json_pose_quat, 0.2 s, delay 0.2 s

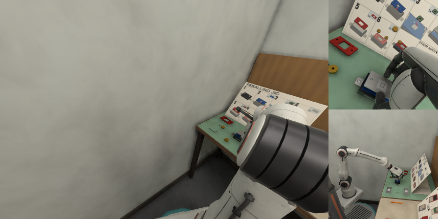R 439 -455 44, 14 6 -99, 38 -92 0, 25, tips 23 34 155, 24 97 157, 9 63 92, -14 60 82, -31 59 74. Base. Camera 28 140 589, 82 -14 -56, -17 -99 0
{"arm": {"position": [0.439, -0.455, 0.044], "rotation": [0.016, -0.978, -0.194, -0.077], "gripper": 0.025, "thumb": [0.023, 0.034, 0.155], "index": [0.024, 0.097, 0.157], "middle": [0.009, 0.063, 0.092], "ring": [-0.014, 0.060, 0.082], "little": [-0.031, 0.059, 0.074]}, "base": [0.000, 0.000, 0.000]}

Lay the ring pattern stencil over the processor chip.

{"arm": {"position": [0.440, -0.454, 0.033], "gripper": 0.010, "thumb": [0.024, 0.038, 0.154], "index": [0.024, 0.093, 0.155], "little": [-0.031, 0.059, 0.075]}}
